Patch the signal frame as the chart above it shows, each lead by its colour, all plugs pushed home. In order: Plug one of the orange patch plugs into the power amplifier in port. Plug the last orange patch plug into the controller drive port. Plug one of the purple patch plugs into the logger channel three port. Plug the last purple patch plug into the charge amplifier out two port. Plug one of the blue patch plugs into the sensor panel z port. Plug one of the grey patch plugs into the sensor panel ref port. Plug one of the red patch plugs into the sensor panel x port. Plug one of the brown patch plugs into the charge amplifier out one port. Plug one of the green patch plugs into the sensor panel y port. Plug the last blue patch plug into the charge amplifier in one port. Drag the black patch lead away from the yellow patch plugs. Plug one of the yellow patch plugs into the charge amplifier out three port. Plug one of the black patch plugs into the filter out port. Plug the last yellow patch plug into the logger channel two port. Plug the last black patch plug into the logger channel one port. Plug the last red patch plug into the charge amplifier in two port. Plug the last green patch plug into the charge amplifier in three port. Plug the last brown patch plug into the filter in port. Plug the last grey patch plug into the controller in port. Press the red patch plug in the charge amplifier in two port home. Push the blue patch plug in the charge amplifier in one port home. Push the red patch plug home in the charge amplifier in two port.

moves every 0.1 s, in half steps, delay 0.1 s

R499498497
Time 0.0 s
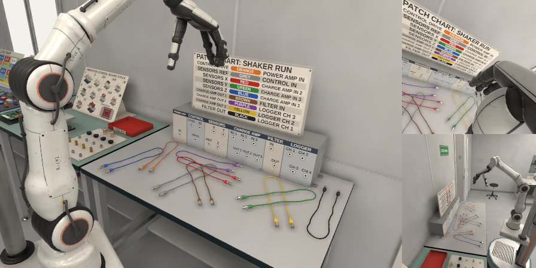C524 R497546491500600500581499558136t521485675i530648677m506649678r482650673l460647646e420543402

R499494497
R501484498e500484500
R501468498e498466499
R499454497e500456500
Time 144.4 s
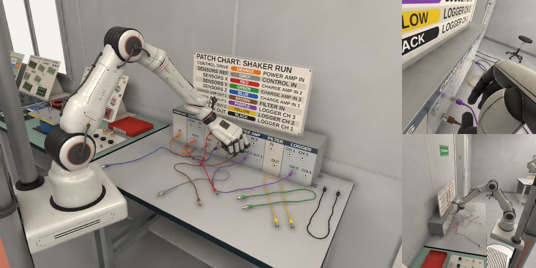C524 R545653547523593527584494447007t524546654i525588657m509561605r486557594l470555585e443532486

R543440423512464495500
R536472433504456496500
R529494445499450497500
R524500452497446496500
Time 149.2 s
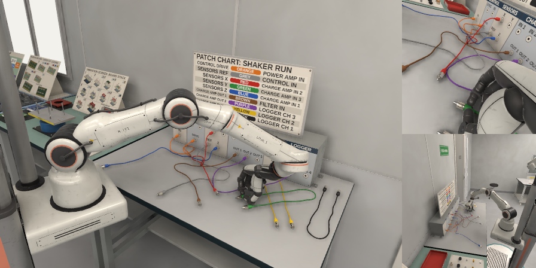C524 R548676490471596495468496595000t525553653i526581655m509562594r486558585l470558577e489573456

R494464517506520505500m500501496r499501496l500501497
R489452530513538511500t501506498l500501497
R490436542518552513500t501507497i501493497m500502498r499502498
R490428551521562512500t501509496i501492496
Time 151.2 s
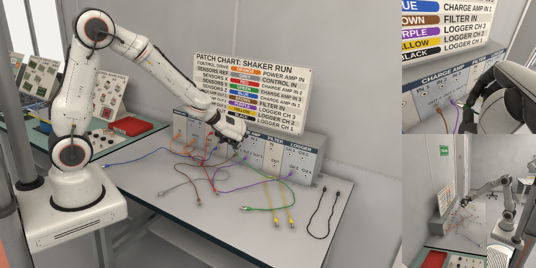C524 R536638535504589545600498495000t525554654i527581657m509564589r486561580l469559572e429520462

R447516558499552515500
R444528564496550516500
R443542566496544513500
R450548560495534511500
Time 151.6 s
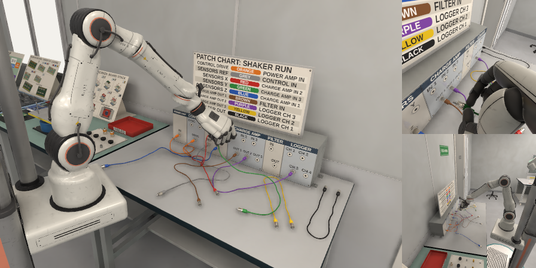C524 R524642548512591540587510452000t525554654i527581657m509564589r486561580l469559572e428522475

R472532535497518505500
R489512513
hold
Rt502513493i502486492
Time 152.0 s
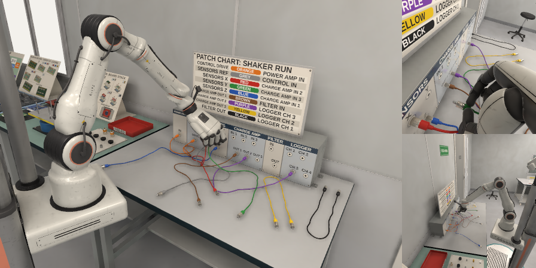C524 R518649554514592537580511441000t525554654i527581657m509564589r486561580l469559572e430525480

R501498503499498502500t501509495i501490494m500501498r499501498l500501499
R510496516493498505500t501506497i500493496
R521494530487498509500m500500499r500501499
R526496537486500511500t501508496i501491495l501500501
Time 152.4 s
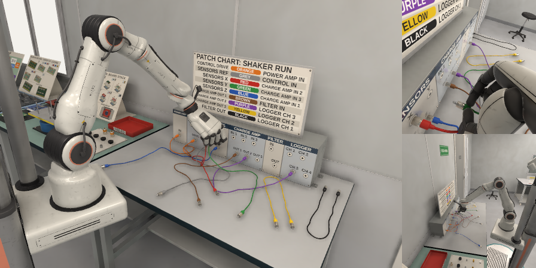C524 R519648555512593535581511442000t525553654i526581656m509565588r485561578l468560571e431526482

R526496537491500509500t502510495i502490494m500499501
R521496530t502512495i502488494m500500501r500500501
R514496521500498500500t502513494i503487493
R509498513t502515493i503485492
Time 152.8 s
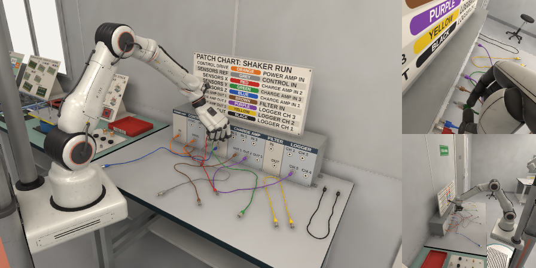C524 R524648563506596528580512441000t525553654i526580656m509564588r486562579l469560572e437531489

R507498508t502511495i502489494r499500499
R504496504t501506497i501493496m500500499l500500499
R501496503i501493496
R502498501t502508496i502491495
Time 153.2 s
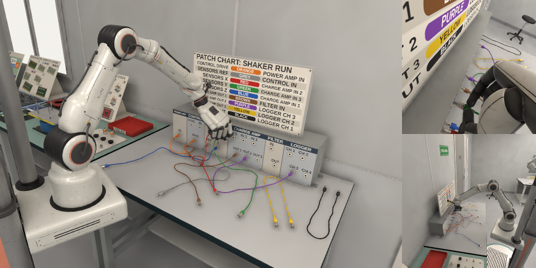C524 R526648566506596528581512442000t525553654i526581657m509564588r485561579l468560572e438533491

Rt502510495i502490494m500500501l501499501
Rt502512494i502488493
Rt502513494i502487493
Rt503517491i503483490
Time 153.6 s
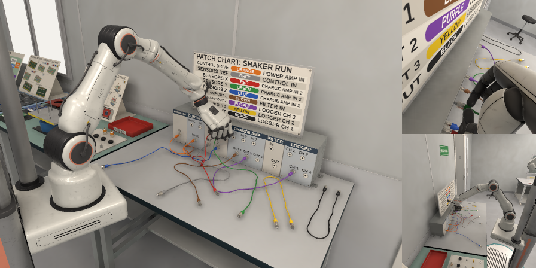C524 R526648566507596528581512442000t525553654i526580656m509564589r485561579l468559572e438533491

R503498504t503520489i504481488
R504496504t504521489i505479488
R505494507
R507494508
R508494511
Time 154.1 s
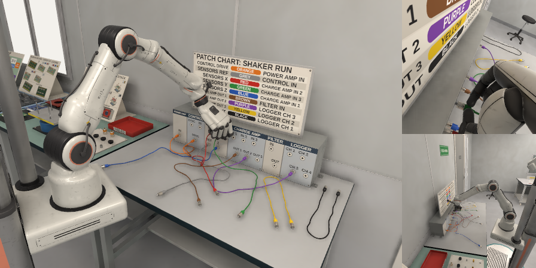C524 R527648566507596528580512442000t524553654i526580657m509564589r485561579l468559572e438533492

R507496512
R509496513
R509496513
R506496510
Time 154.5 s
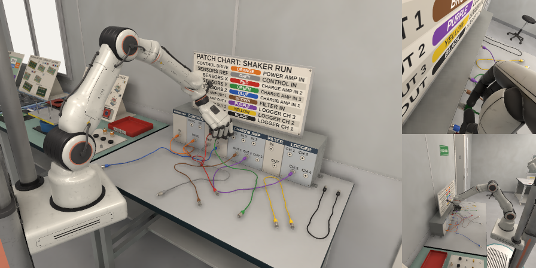C524 R528647568507596528580512442000t523554654i526580657m509564589r485561579l468559572e439534492

R505496512
hold
Rt505521489
R506496510
hold
Rt504516492i503484490
R502498501t502505498i501494497
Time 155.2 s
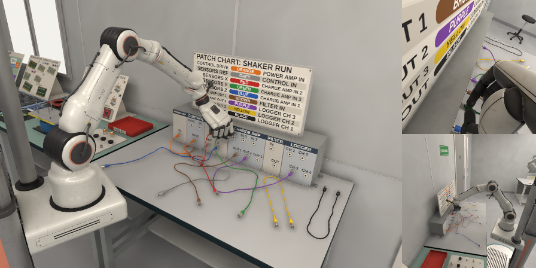C524 R528647568507596528580512441000t522554654i526581657m509564589r485561579l468559572e439534493

R496498494t501499500i500501500l500500501
R497498492498500499500t501498500l500500501
Rt500498500i500502500l501500500
Rt500497500i500503500l501500500
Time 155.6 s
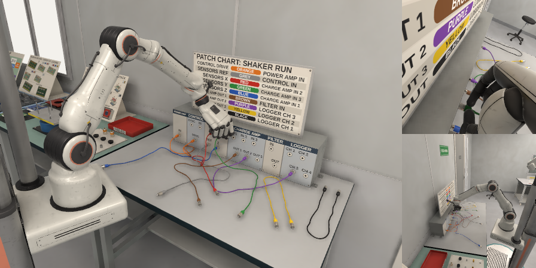C524 R528647567507596528580511441000t523552654i526582657m509564589r485561579l468559573e439534492

Rt500494500i499506500m500499502r500499502l501499501
Rt501494500m500499508l500500504
Rt501497500i499503499m500499508r501497509l501499505
Rt501499501m500500509r500498506l502496506
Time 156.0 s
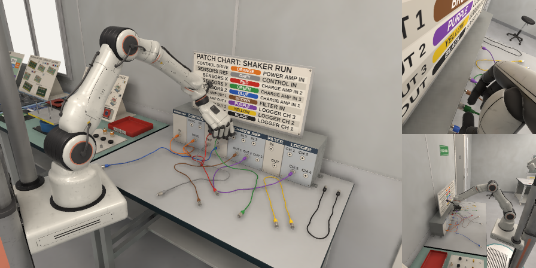C524 R528647567507596528580511441008t523546654i525587657m509563594r485560581l468559575e439534492

Ri500499500m500499507r501496506l502497507
Rt501500500i500499500m500499507r500498505l500500504
R497496496l500501504
R494494490m500500503r500500503l500500503
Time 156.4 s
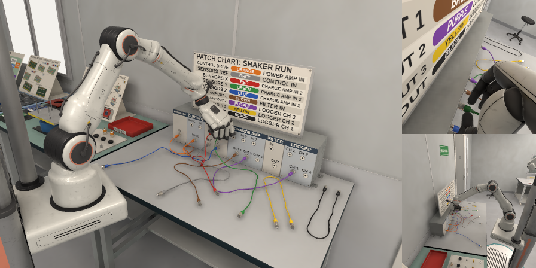C524 R528647567507596528580511441007t524546654i525587657m509562604r486556590l469557582e439534492

R490488484r500501502l501499502
R485474477r500501502l501499501
R479464474500498500500r500501502
R466472483502480496500
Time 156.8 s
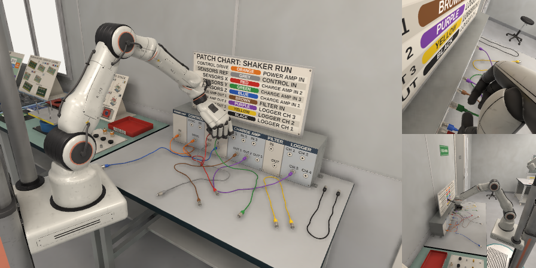C524 R524642563507596528581511442007t524546654i525587657m509562605r486557593l470555584e435529487

R453490497504462493500
R437498502504448491500
R422498504505436489500
R413498504507432490500
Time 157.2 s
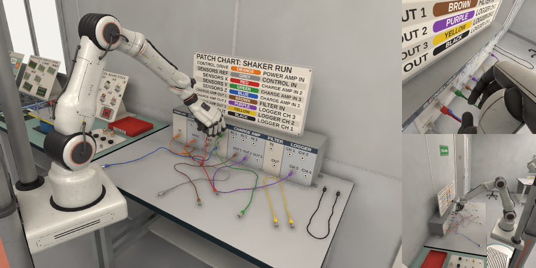C524 R511641564503595533597506476007t524546654i525587657m509562605r486557594l470555584e426522476

R410500507506432492500
R406500509506430492500
R405498511505430494500
R405498511505432494500
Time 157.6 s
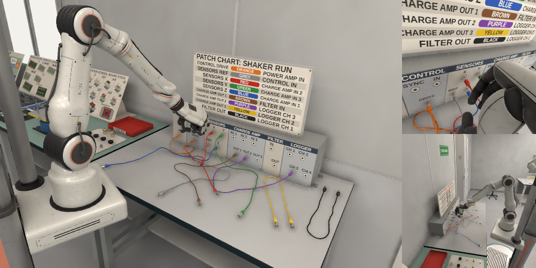C524 R490641566491594534596499528007t524546654i525587657m509562605r486557594l470555584e418518465

R407498512504432493500
R402504509504430493500
R400506504503430495500
R399510497501430494500
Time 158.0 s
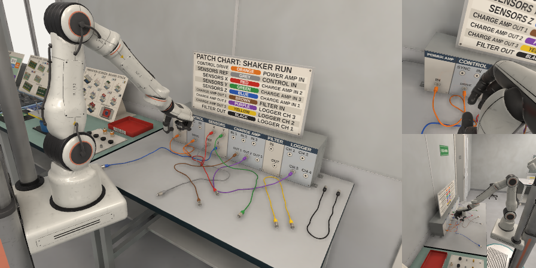C524 R468641568482594529569492571007t524546654i525587657m509562605r486557594l470555584e414517460

R401514493499430493500
R399520488498430495500
R400526482497430496500
R402530474496430498500
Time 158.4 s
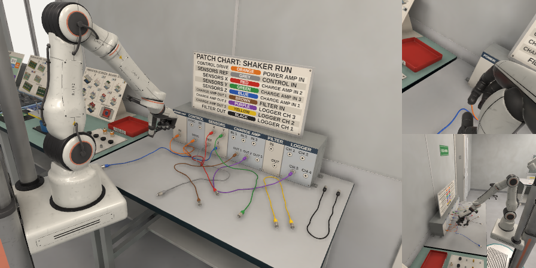C524 R446645564477596516524490597007t524546654i525587657m509562605r486557594l470555584e414517460

R402534467495428497500
R403538461496430498500
R408542457496430500500
R408550448495430502500
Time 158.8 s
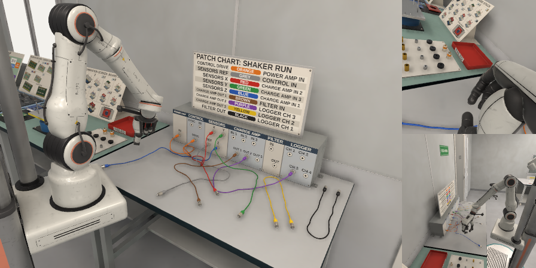C524 R424653555476597500471493596007t524546654i525587657m509562605r486557594l470555584e417518466

R410556442494432504500
R426556443493444505500
R443552449493456505500
R467534468496474504500
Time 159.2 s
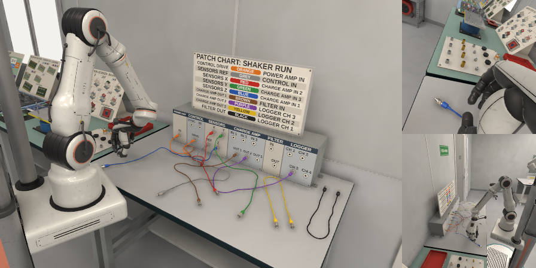C524 R409664543478597486437496577007t524546654i525587657m509562605r486557594l470555584e420520474

R490512488498490504500
hold
hold
hold
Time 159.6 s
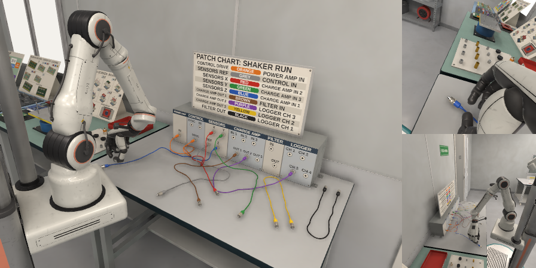C524 R406667540477596483431496572007t524546654i525587657m509562605r486557594l470555584e422522479

hold
hold
R500498500
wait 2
R501500498
hold
R495504497500508500500
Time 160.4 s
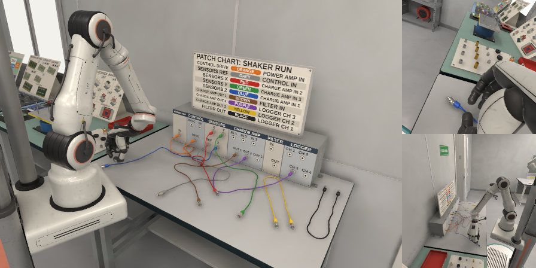C524 R406667541477596483431496572007t524546654i525587657m509562605r486557594l470555584e422522480

R481512497502522501500
R470518497502530501500
R470520494501532503500
R476522495501526503500
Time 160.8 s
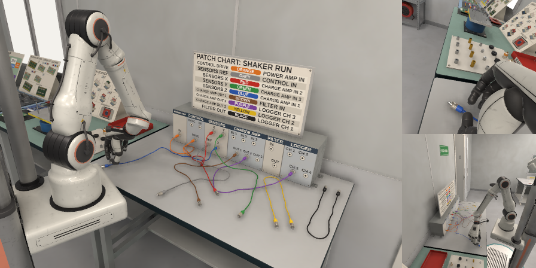C524 R401671541473596488446496584007t524546654i525587657m509562605r486557594l470555584e420522478

R485524495500516500500
R493524496501508498500
R497520496502504501500
R501514498502502501500
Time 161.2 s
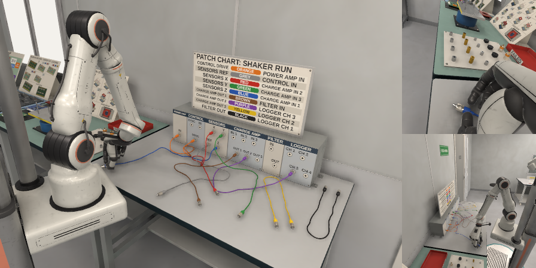C524 R398675541473596490453496588007t524546654i525587657m509562605r486557594l470555584e420522481

R501510498
hold
Rt500500501
hold
Rt500500502
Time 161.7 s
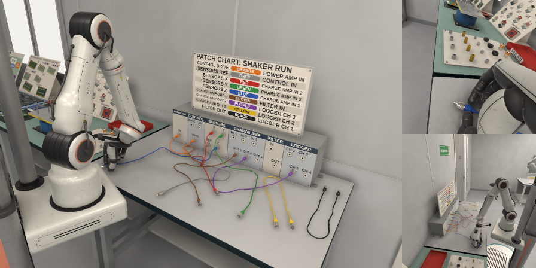C524 R399677541472596490454496588006t525547654i525587657m509562605r486557594l470555584e421523483

hold
Rt500501500i500498499
Rt500506498i501493497m500500497r500501497l500501498
R499500497t501510496i502489495m500499495r500500496l501500496
Rt502514494i503486493r500500496l501501496
Rt501513495i502488495m500500495r500500496l501501496
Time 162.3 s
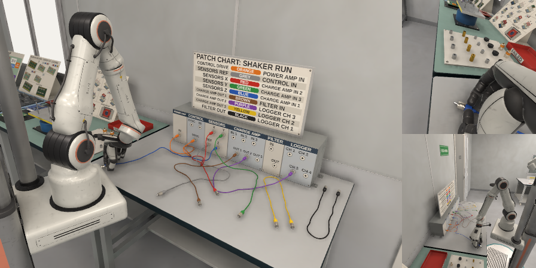C524 R398677541472596490454495588000t525552652i526580654m509561600r486557590l470556581e421523483

Rt501509497i501492497m500500495r500500496l501501496
R500496500t500504499i500496499r500500496
R501492498t500503499i500497499m500500496r499501496l500501497
R501488498m500500496r499501496l500501497
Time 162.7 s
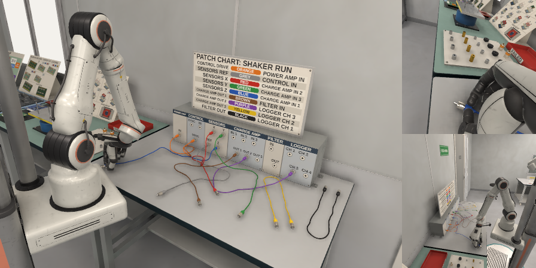C524 R398677541472596491454495588000t525552653i526581655m509561596r487557586l470557577e421523483

R501482498t501506498i501494498m500500496r499501496l500501497
R510468507501508503500m500501497r500501497l500501497
R527448522500524509500m500502498r500502497
R552432535501540512500t500507498m500502498l500501498
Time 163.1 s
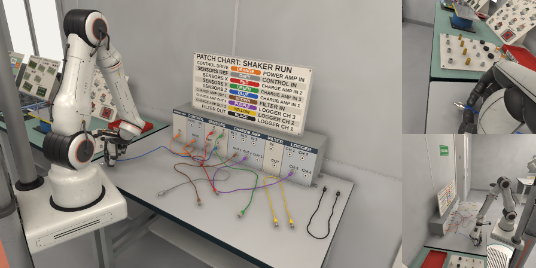C524 R401669543469595493461494592000t525552654i526580655m510562591r486559581l469559573e418520476

R575428542501552512500t501509497i502492497m500502498r499502499
R591432541501560512500t501510496i502491496r499502499
R603444535497562510500t501511494i502489494
R611454528497562505500t502513493i502487493
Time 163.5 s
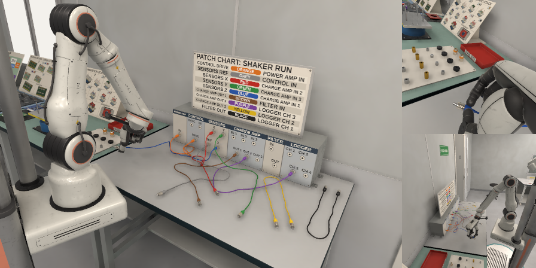C524 R419655553461592508504493600000t525553654i526580656m509564589r485561580l469559572e415517463

R617462525498562504500t502515492i502486492
R621464517497562501500i503485492
R620468510497560501500t502516492i503484492
R621468504498560499500
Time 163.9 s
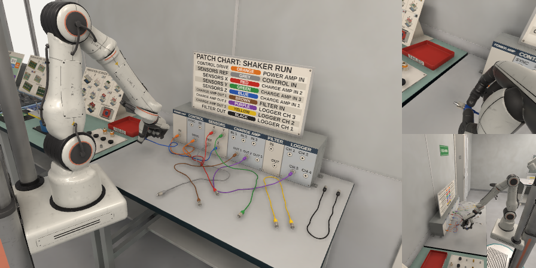C524 R445647558464590524548496588000t525553654i527580656m509564589r485561579l469559572e413516458

R623470499498562499500
R621474495498562499500
R622480489496562500500
R621484482495562502500
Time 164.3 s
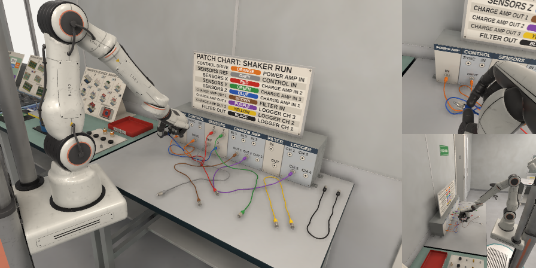C524 R473642559476590536582499557000t525553654i526579656m509564589r485561579l469559572e413516457

R618486478496564503500
R617488475496566503500
R614490472496566504500
R609492469497566505500
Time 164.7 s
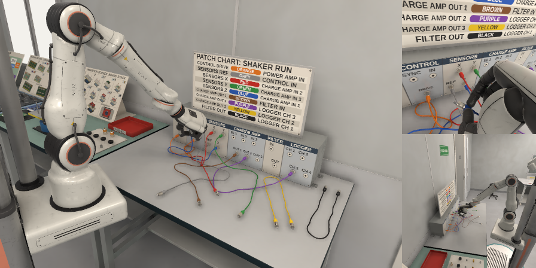C524 R496641555489590542598503518000t525553654i526579656m509564589r485561579l469559572e416517460

R601496467497566505500
R593502470498564504500
R589514473497564505500
R575528479495560506500
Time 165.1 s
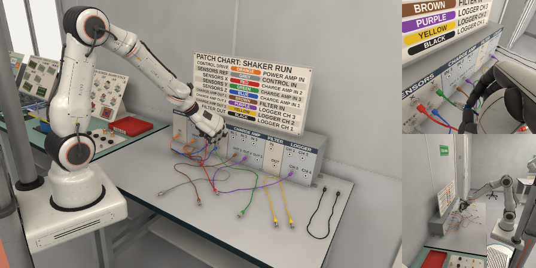C524 R521642548506590543593510465000t525553654i526579656m509564589r485561579l469559572e426520469

R555538489493550505500
R530534499494532504500
R511518501496514500500
hold
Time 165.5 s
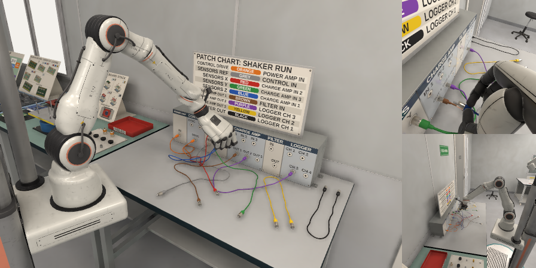C524 R530648547513592538581512442000t525553654i526579656m509564589r485561579l469559572e434525478

Rt501515492i503487492
Rt501511495i502491495m500500499r500501499
Rt500507497i501494497
hold
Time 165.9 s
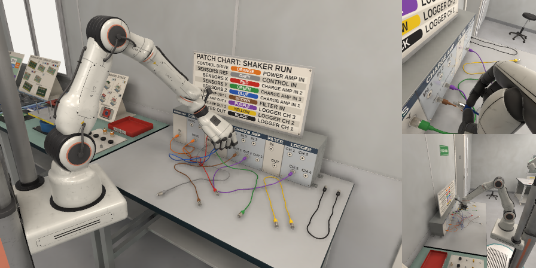C524 R530649547514592537581511442000t525553654i526580656m510564588r486561579l469559572e434525479

R499498497
R500498500m500500501
R512496512494496504500
R523494529488492510500
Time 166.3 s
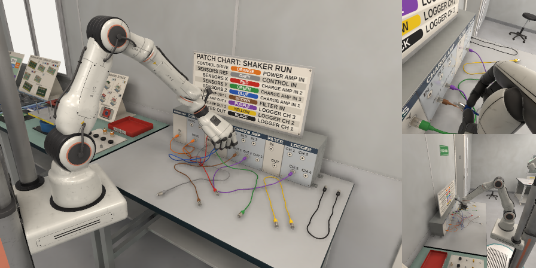C524 R531648548513593535581511443000t525553655i526580656m510564589r486561579l469559572e435526480

R530494539488492510500t501509496i502492496
R528496538490494506500t501510495i502491495
R521496530t501512494i502489494
R514496521t501514493i502488493
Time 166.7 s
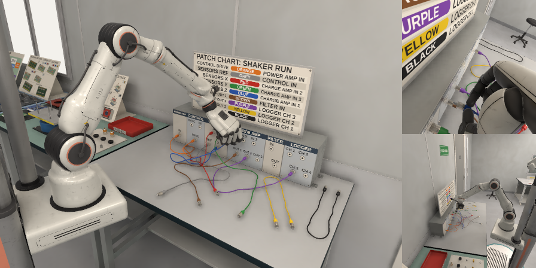C524 R537648556506596529583511446000t525553654i526580656m509564589r486561579l469559572e441532486

R508496511t501515492i502486492
R507496508t501514493i502487493
R504496506t501510495i502491495m500500499
R503498504t501507496i502493496
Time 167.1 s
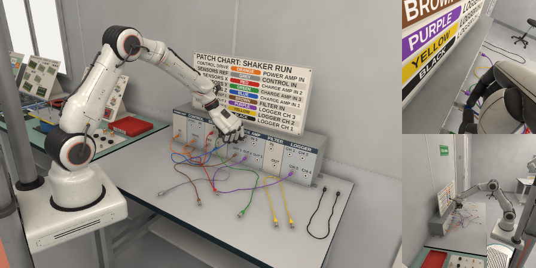C524 R538648558506596529583511446000t525553654i526580656m509564589r486561579l469559572e442533488

Rt501509495i502492495
Rt502511495i502490495m500500501
Rt502513494i502488494
Rt502514493i502487493
Rt503517491i503484491
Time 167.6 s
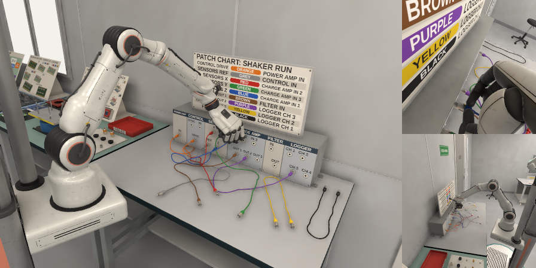C524 R538648558506595529583511446000t524553654i526580656m509564589r486561579l469559572e442533488

R501496503
R502496505
hold
hold
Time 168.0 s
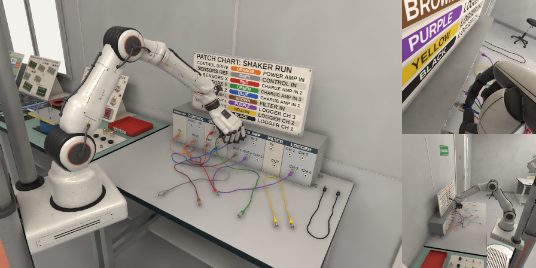C524 R539648558506596529583511445000t524554654i530580657m509564589r486561579l469559572e443533488

hold
R504492506t504519489i500480488
R507490508t505520489i501479487
R507490512t505521488
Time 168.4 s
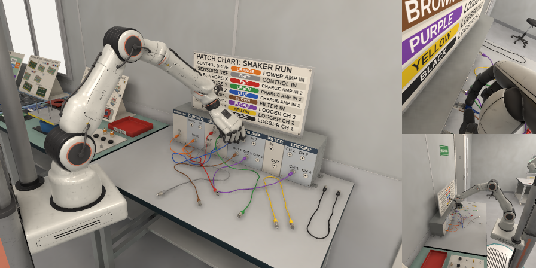C524 R539648559506596529583511445000t522553654i528580657m509564589r486561579l469559572e443533488

R507494512t507521488
R508496511i504480487
R509494513
R509496513
